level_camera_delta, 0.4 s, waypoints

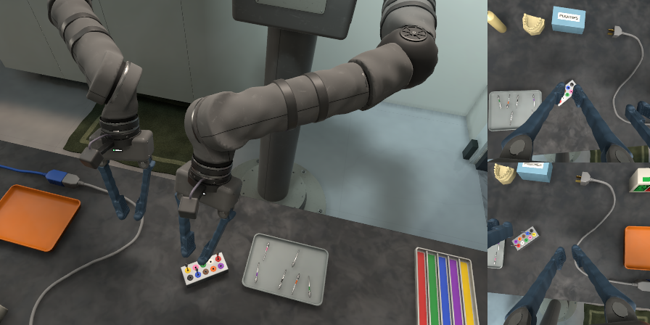R -212 612 362, -2 90 -43, -100 0 6, 14. L -78 608 277, -18 90 -39, -90 0 43, 16. Camera 722, 1 79 62, 100 -1 0

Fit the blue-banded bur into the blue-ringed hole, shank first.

R500500500500500500500 L503466507500500500500
